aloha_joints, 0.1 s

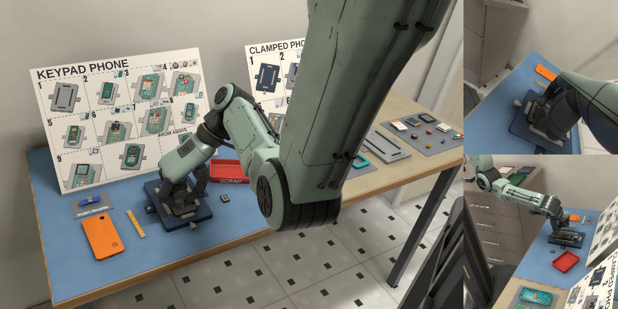R joints 42 2 85 36 -94 -100, 420 -148 36, -1 -1 -100, 52 85 -1, 0, tips 22 43 129, 25 68 130, 8 54 76, -13 51 68. Torso joints 790. Camera -8 363 682, 41 -68 -60, -83 -56 7
[0.730, 0.040, 1.487, 0.628, -1.642, -1.739, 0.00, 0.022, 0.043, 0.129, 0.025, 0.068, 0.130, 0.008, 0.054, 0.076, -0.013, 0.051, 0.068, 0.790]

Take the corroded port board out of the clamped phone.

[0.720, 0.032, 1.508, 0.630, -1.647, -1.723, 0.00, 0.023, 0.050, 0.125, 0.026, 0.063, 0.128, 0.008, 0.054, 0.076, -0.013, 0.051, 0.068, 0.790]
